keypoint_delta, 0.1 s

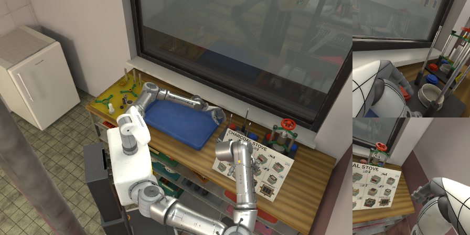R 293 1152 726, 0 100 0, 96 0 26, 104, tips 9 -10 133, 25 112 135, 6 113 135, -11 113 131. L 306 1516 1340, 40 64 -65, -84 -2 -54, 21, tips 14 -25 134, 17 -77 135, 7 -47 80, -11 -44 71. Base. Camera 2407, -1 74 67, 100 1 0

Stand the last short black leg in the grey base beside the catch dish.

R501501500t500500500m500500500r500500500 L474490520510504505512506518t500501500i500500500m500500500r500500500 B500500500
